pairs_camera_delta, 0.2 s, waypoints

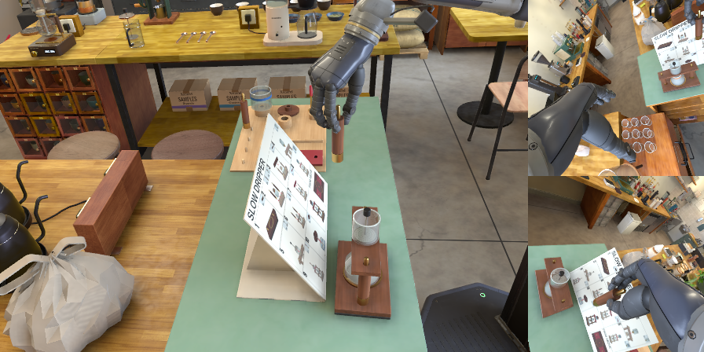R 130 -96 771, 8 80 59, -83 38 -40, 12, tips 15 34 124, 24 61 126, 6 62 125, -10 42 56, -22 42 51. L 403 -48 455, 8 80 60, 97 -21 14, 96, tips 15 12 123, 21 -106 124, 4 -106 125, -13 -107 122, -28 -104 102. Base. Camera 1613, -8 -80 -60

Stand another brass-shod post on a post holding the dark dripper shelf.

R: position x=+19 y=+50 z=-87 rotation rx=-0.1 ry=-0.2 rz=-0.1 grip=-12 thumb thumb_x=+2 thumb_y=+19 thumb_z=-6 index index_x=-2 index_y=-9 index_z=-3 middle middle_x=+0 middle_y=-8 middle_z=-3 ring ring_x=+0 ring_y=+0 ring_z=+0 little little_x=+0 little_y=+0 little_z=+0 | L: position x=+0 y=-1 z=+0 rotation rx=-0.1 ry=+0.0 rz=+0.1 | base forward=+0 left=+0 turn_left=+0.0
